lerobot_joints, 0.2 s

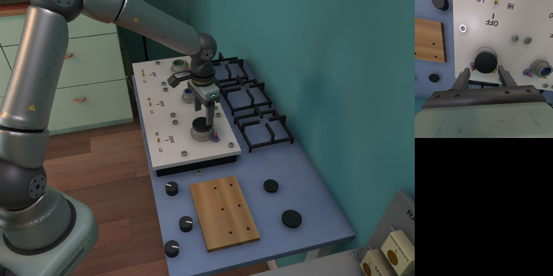R joints -11 37 -39 100 28 53 -8, 539 -166 146, 1 0 -100, 53 85 0, 65. Torso joints 558. Base. Camera -192 -582 854, 63 35 -69, 48 -88 0
{"j1.pos": -10.5, "j2.pos": 36.6, "j3.pos": -39.4, "j4.pos": 100.0, "j5.pos": 28.1, "j6.pos": 53.2, "j7.pos": -8.2, "grip.pos": 59, "t1.pos": 558.2, "forward.pos": 0.0, "left.pos": 0.0, "turn_left.pos": 0.0}

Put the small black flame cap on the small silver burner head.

{"j1.pos": -8.3, "j2.pos": 36.2, "j3.pos": -39.8, "j4.pos": 98.7, "j5.pos": 27.4, "j6.pos": 54.9, "j7.pos": -9.4, "grip.pos": 51, "t1.pos": 558.1, "forward.pos": 0.0, "left.pos": 0.0, "turn_left.pos": 0.0}
